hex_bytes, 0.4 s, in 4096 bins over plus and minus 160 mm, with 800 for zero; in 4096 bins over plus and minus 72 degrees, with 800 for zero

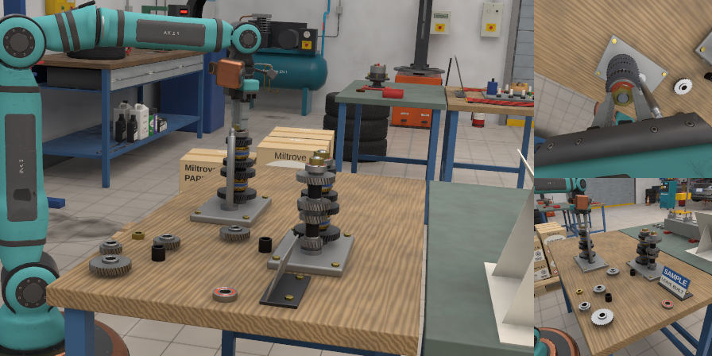R -59 303 1910, 0 100 0, 52 0 -85, 31. Base. Camera 536, 1 23 97, 100 -5 0

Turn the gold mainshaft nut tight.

7FB8007FB8027FC7AC920800800800
